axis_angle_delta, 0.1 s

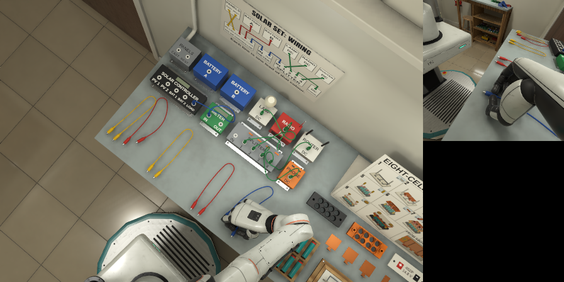R 440 -50 -3, -37 -8 -93, -19 98 -1, 0, tips 25 53 154, 27 77 156, 9 61 99, -14 57 88, -30 56 79. Base. Camera 441 90 1404, 12 11 -99, 72 -70 1

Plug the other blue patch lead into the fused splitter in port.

position: 0.0 0.0 0.0; thumb: 0.0 0.4 -0.1; index: 0.0 -0.3 -0.1; middle: 0.0 0.0 -0.4; ring: 0.0 0.0 -0.4; little: 0.1 0.1 -0.3
base: 0.0 0.0 0.0
